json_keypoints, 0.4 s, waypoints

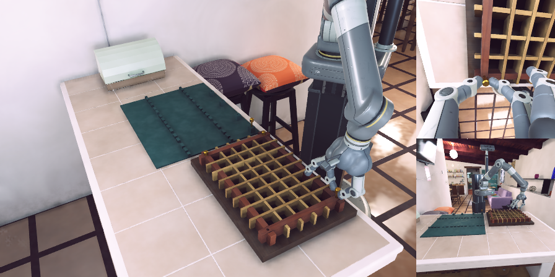R 609 171 100, -5 -10 -99, -54 -83 11, 11, tips 0 -18 176, 30 94 176, 0 16 178, -30 94 176. Base. Camera 1379 244 794, -68 -45 -58, -51 86 -6
{"arm": {"points": [615.3, 182.4, 218.9, 617.5, 183.6, 98.0, 601.0, 158.1, 101.3], "thumb": [0.0, -17.8, 175.6], "index": [30.3, 94.3, 176.2], "middle": [0.0, 16.1, 177.7], "ring": [-30.3, 94.3, 175.9]}, "base": [0.0, 0.0, 0.000]}

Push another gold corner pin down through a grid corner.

{"arm": {"points": [615.2, 182.3, 201.8, 614.8, 179.1, 81.4, 604.0, 162.4, 83.5], "thumb": [0.0, -9.9, 172.8], "index": [30.3, 94.1, 176.3], "middle": [0.0, 3.7, 173.0], "ring": [-30.3, 94.4, 175.8]}}
